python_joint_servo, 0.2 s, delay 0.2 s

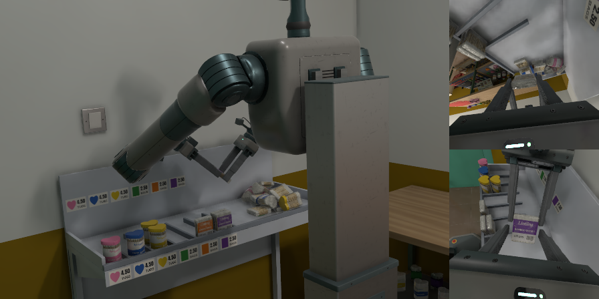R joints 73 49 -99 113 -111 33 -2, 582 -94 169, 26 62 -74, 94 -35 3, 81. L joints 52 18 -56 82 -88 78 117, 593 -65 188, -24 -69 -68, 94 -35 3, 66. Torso joints 921. Base. Camera -991 999 630, 80 -56 -19, -58 -81 -5
right.servo_j([1.268, 0.850, -1.719, 1.977, -1.929, 0.581, -0.029])
right.gripper.move(0.081)
left.servo_j([0.913, 0.317, -0.969, 1.433, -1.543, 1.360, 2.043])
left.gripper.move(0.066)
torso.move(0.921)
base.move(0.000, 0.000, 0.000)

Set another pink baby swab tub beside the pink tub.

right.servo_j([1.327, 0.968, -1.707, 2.044, -1.798, 0.615, -0.096])
left.servo_j([0.911, 0.321, -0.969, 1.442, -1.548, 1.356, 2.043])
left.gripper.move(0.063)
